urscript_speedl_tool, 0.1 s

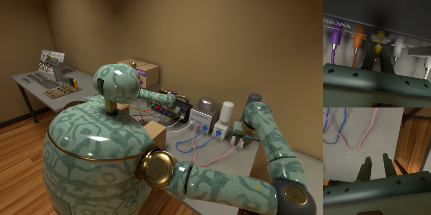R 378 495 532, 8 97 25, 95 0 -31, 28. L 131 670 1006, 30 86 41, 80 1 -60, 17. Base. Camera 732, 2 51 86, 100 -4 0

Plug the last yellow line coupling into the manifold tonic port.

speedl(in_tool([0.000, 0.000, 0.000, 0.00, 0.00, 0.00]), a=5) # right
rq_move(190) # right
speedl(in_tool([0.000, 0.000, 0.000, 0.00, 0.00, 0.00]), a=5) # left
rq_move(254) # left
set_base([0.000, 0.000, 0.00])
